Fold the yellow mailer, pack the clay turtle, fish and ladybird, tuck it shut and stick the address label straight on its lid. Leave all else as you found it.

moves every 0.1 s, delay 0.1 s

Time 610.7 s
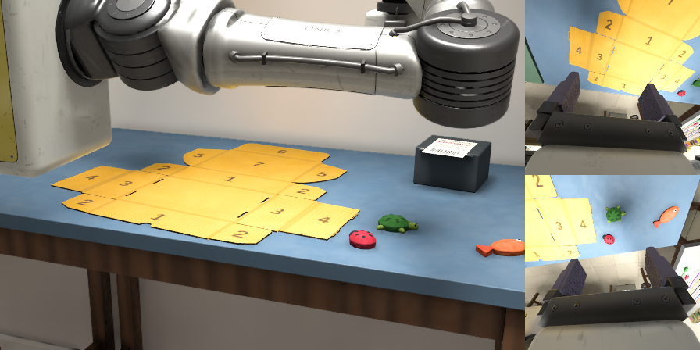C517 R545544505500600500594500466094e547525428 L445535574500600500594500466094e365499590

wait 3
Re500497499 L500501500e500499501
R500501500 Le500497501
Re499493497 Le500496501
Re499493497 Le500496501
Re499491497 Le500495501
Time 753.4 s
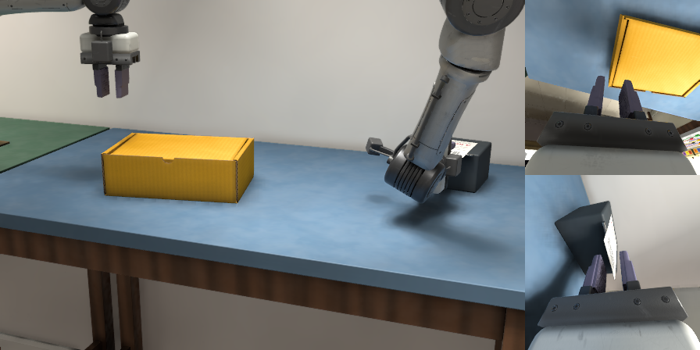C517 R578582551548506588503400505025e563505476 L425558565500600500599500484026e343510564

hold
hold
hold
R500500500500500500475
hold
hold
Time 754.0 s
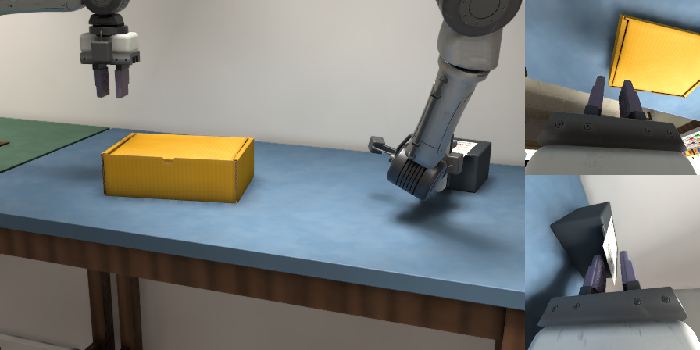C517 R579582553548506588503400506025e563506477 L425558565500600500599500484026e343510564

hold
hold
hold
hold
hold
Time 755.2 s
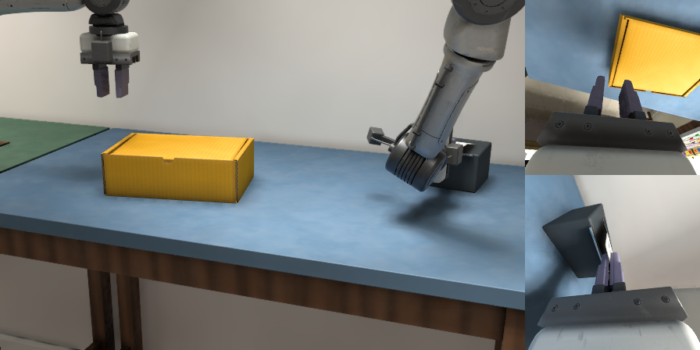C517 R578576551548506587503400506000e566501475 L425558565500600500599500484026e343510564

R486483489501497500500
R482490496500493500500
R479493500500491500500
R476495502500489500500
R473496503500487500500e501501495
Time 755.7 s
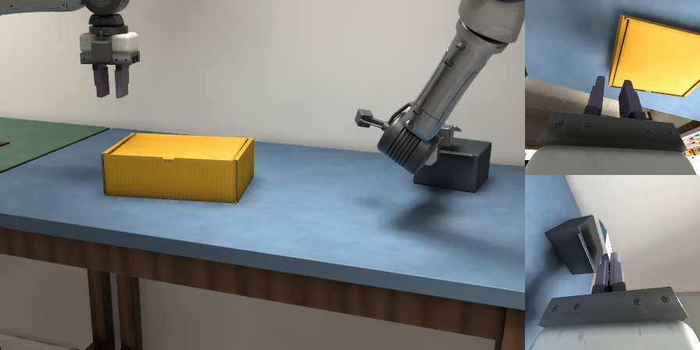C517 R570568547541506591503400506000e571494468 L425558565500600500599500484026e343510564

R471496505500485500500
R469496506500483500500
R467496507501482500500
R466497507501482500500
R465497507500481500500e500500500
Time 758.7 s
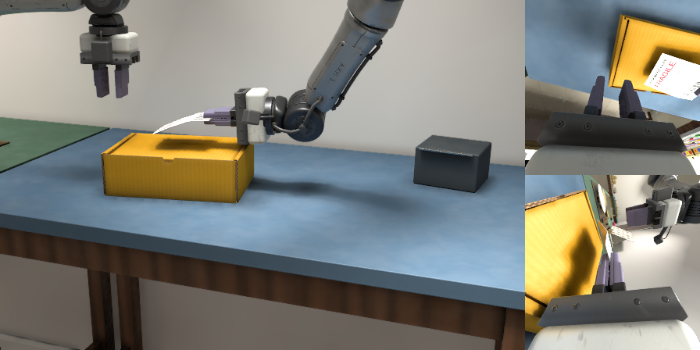C517 R468567559402505517495400501000e542497516 L425558565500600500599500484026e343510564

hold
R497502500499498497500 L522507498
R495504501499497495500 L543514496
R496505502499498492500 L554521494
R498507501499499489500 L548526493
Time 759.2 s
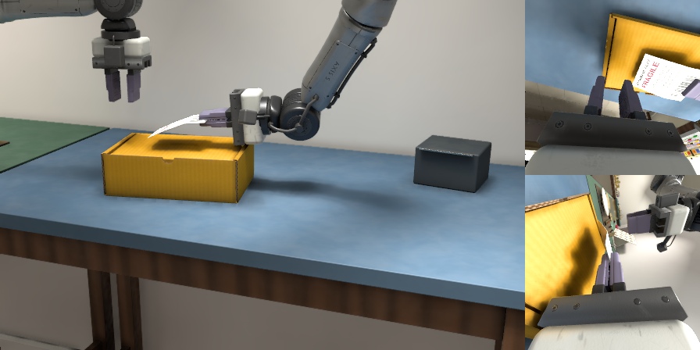C517 R466568559401509514491400502000e541496518 L433561564500600500599500484026e352514565

R498510499498499485500 L533528494
R500512499498499482500 L519526497e521510495
R502510500498500485500 L509524499e511506496
R502506501499500490500 L505521500
R502503500 L503517499
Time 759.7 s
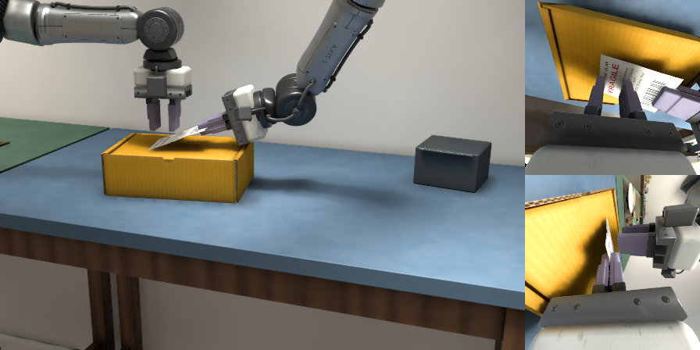C517 R466573559406532512469405504000e540489522 L449573562500600499599500484026e368520563

L502514499
L500510500
L499508500
R499499500500500500500
L498507500500499501500
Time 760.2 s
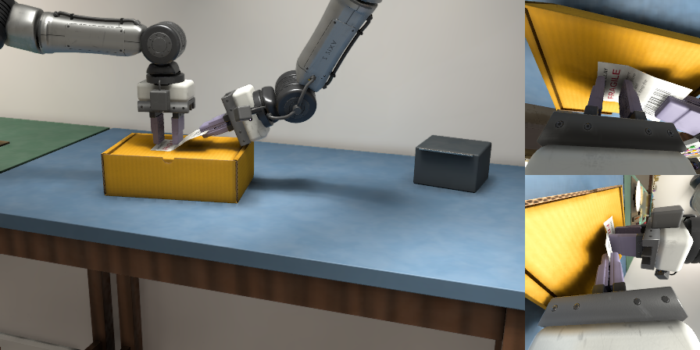C517 R467574560408538512463407505000e540487523 L451580562501600500599499484026e369522561

hold
hold
R500500500500500500500
hold
hold
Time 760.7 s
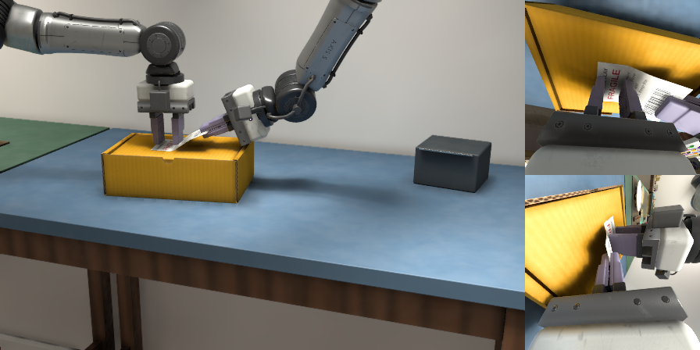C517 R467574560408538512462408505000e540487523 L451580562502600500599498484026e369523561

hold
R499499500500500501515
hold
hold
hold
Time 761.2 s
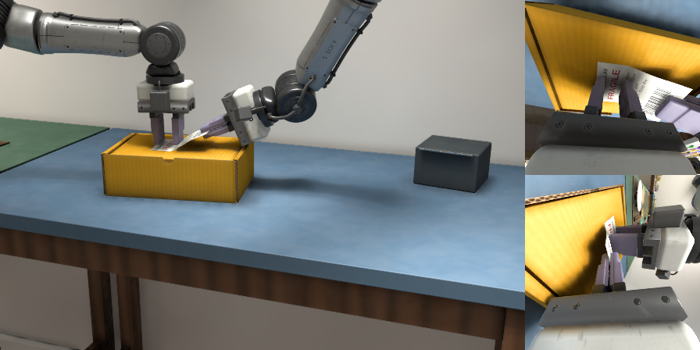C517 R467574560408539512462408505005e539487523 L450581562501600500599499484026e369523561

hold
hold
hold
hold
hold
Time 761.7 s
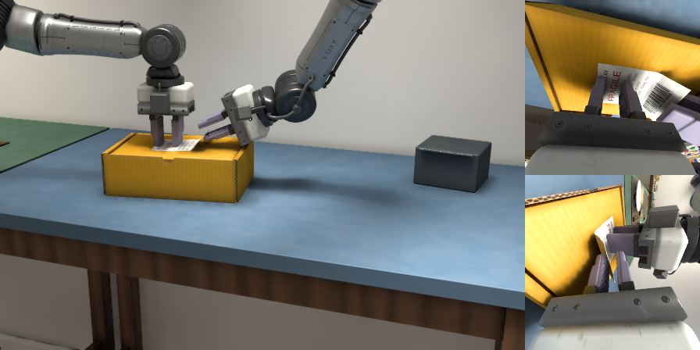C517 R467574560408538512462408505015e539487523 L450581562501600500599499484026e369523561

R503499499
R508498498500500501500
R514498497
R520498497
R528495497 L499501500
R535491496 L499499500
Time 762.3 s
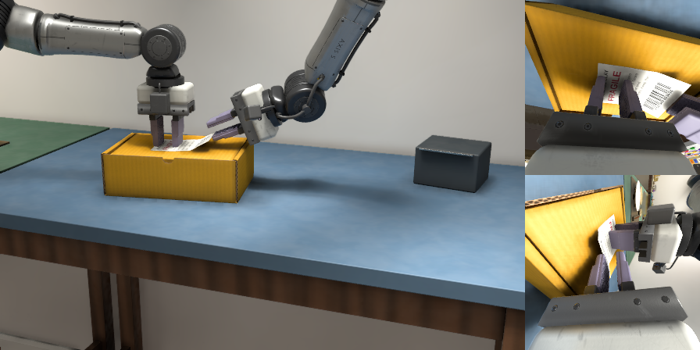C517 R471573559408537512463407505015e542486521 L450581562501600500599499484026e369523561

R538488495 L503493499
R537487494e520485485 L508486498
R532488496e518489485 L515484498
R525490497e513492489 L521488497
R515493498e508493493 L525495496
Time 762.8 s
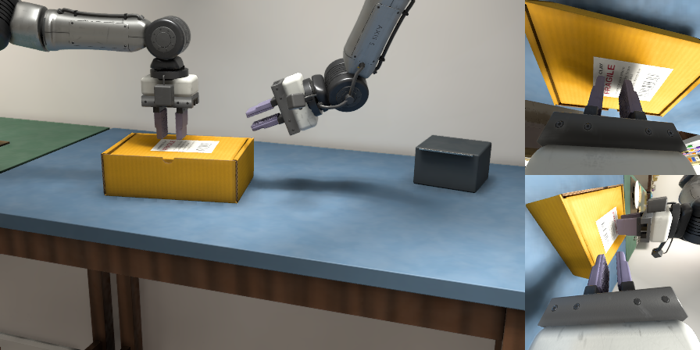C517 R489568556408537512463407505015e551479515 L452577561500600500599500485026e372522562

R509495499e505496496 L528500496
R506495500e503496498 L524505496
R506495499e503496498 L518509497
R504496499e504497496 L510512498
R502498499 L504512499
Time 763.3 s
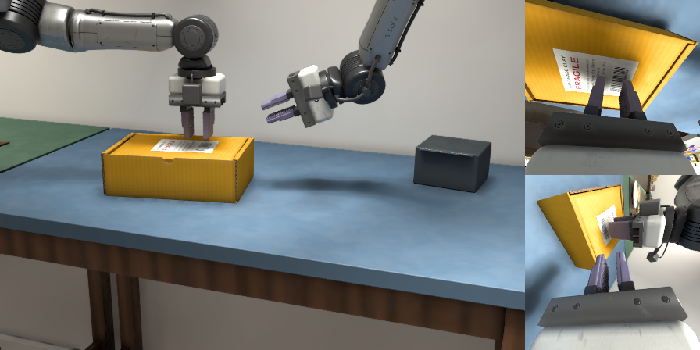C517 R496564556408537512463407505015e554476513 L466577559500600500599500484026e384523560

R501499500 L501510500
L500507500
L500504500
R500500500
hold
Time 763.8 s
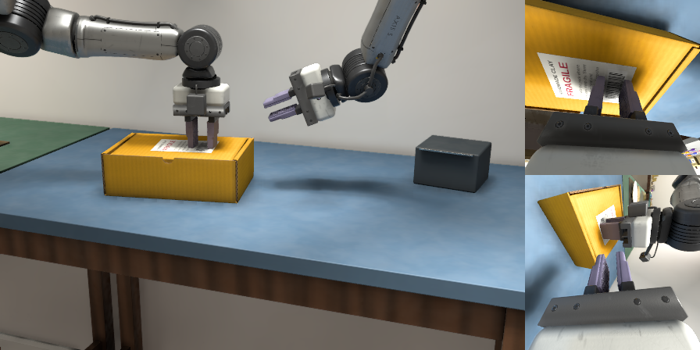C517 R497564556408537512463407505015e555476512 L467581559500600500599500485026e386524559

hold
R500489500500500500535 L500495500500500500524
R500480500 L499486500
R501480500 L493477501
R500487500e505492496 L484472503
R499494500 L470469505
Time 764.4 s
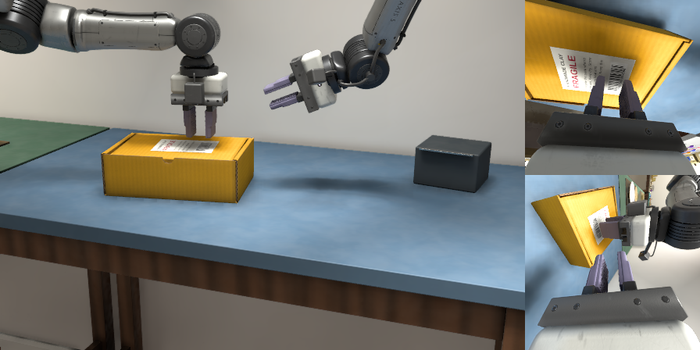C517 R497557556408538512463407505023e557471511 L465574559500600500599500485027e384523560

L460467506e461485513
L456469507e457483512
L457472508
L461477506
L467481505
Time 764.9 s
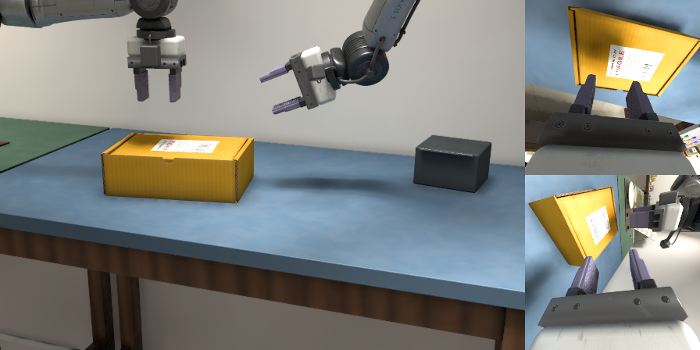C517 R497556556408537512463407505050e557470510 L445558563501600501599499485050e365516566

L476487504
L484492503
hold
L498499500
L500500500
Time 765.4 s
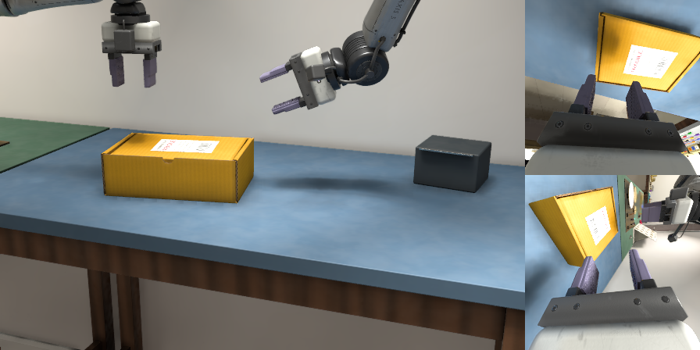C517 R497556556408537512463407505050e557470510 L435553564500600500599500484050e354512567

hold
hold
hold
hold
hold
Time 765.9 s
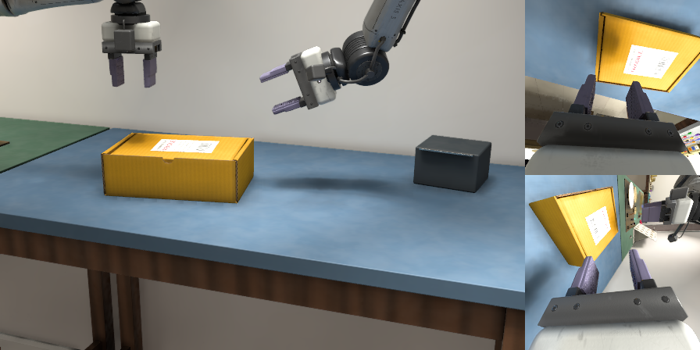C517 R497556556408537512463407505050e557470510 L435553564500600500599500485050e354512567

hold
hold
hold
hold
hold
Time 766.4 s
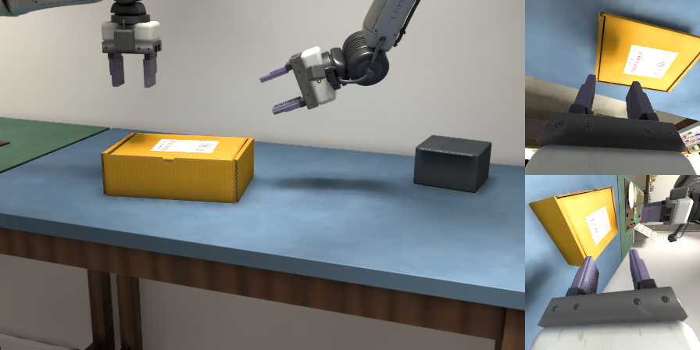C517 R497556556408537512463407505050e557470510 L435553564500600500599500485050e354512567

done
